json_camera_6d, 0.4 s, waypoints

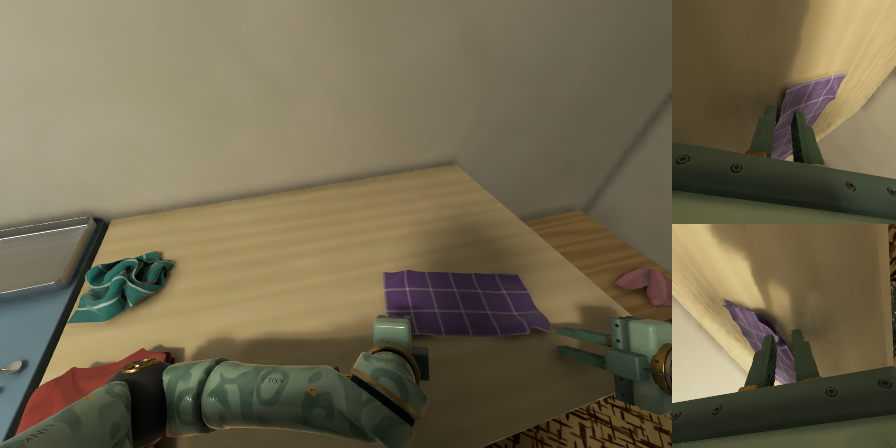R 389 197 483, -30 10 95, -2 99 -11, 19. L 109 195 483, 31 9 95, -3 -99 11, 19. Base. Head 0 42. Camera 1281, 0 -74 -67
{"right": {"position": [0.389, 0.197, 0.483], "rotation": [0.952, 0.049, 0.301, -0.017, 0.994, -0.109], "gripper": 0.019}, "left": {"position": [0.109, 0.195, 0.483], "rotation": [-0.949, 0.058, 0.309, -0.026, -0.994, 0.108], "gripper": 0.019}, "base": [0.000, 0.000, 0.000], "head": [0.001, 0.732]}

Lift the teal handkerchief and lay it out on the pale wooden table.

{"right": {"position": [0.389, 0.194, 0.482], "rotation": [0.953, 0.067, 0.297, -0.027, 0.990, -0.136], "gripper": 0.019}, "left": {"position": [0.107, 0.192, 0.481], "rotation": [-0.951, 0.074, 0.301, -0.034, -0.990, 0.134], "gripper": 0.019}, "base": [0.000, 0.000, 0.000], "head": [0.001, 0.733]}
